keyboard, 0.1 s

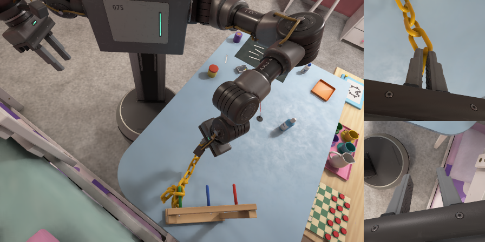R -298 432 396, 38 91 -14, -9 -12 -99, 36. L 142 642 241, -12 99 12, -47 -16 87, 7. Base. Camera 793, 8 89 46, 100 -9 0

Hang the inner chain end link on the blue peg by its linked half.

L> a5 r9 s5 k2 e3 l2 x7
